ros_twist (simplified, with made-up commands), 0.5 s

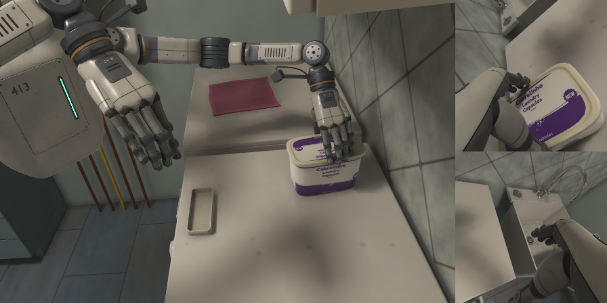R 441 37 376, 0 0 -100, 100 0 0, 96, tips 15 -12 123, 21 106 124, 4 106 125, -13 107 122, -28 104 102. L 482 468 123, 4 4 -100, -79 62 -1, 96, tips 14 16 121, 21 -108 123, 4 -109 123, -12 -108 121, -28 -103 103. Camera 876 -173 690, -61 51 -61, 70 71 -11

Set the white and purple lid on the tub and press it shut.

right_twist: {linear: {x: 0.000, y: 0.000, z: 0.000}, angular: {x: 0.00, y: 0.00, z: 0.00}}
right_gripper: {position: 0.096}
right_thumb: {thumb_x: 0.000, thumb_y: 0.000, thumb_z: 0.000}
right_index: {index_x: 0.000, index_y: 0.000, index_z: 0.000}
right_middle: {middle_x: 0.000, middle_y: 0.000, middle_z: 0.000}
right_ring: {ring_x: 0.000, ring_y: 0.000, ring_z: 0.000}
right_little: {little_x: 0.000, little_y: 0.000, little_z: 0.000}
left_twist: {linear: {x: -0.006, y: 0.003, z: -0.024}, angular: {x: 0.00, y: 0.00, z: 0.00}}
left_gripper: {position: 0.094}
left_thumb: {thumb_x: 0.002, thumb_y: -0.016, thumb_z: 0.004}
left_index: {index_x: 0.000, index_y: 0.006, index_z: 0.002}
left_middle: {middle_x: 0.000, middle_y: 0.004, middle_z: 0.002}
left_ring: {ring_x: 0.000, ring_y: 0.004, ring_z: 0.003}
left_little: {little_x: 0.000, little_y: 0.000, little_z: 0.000}
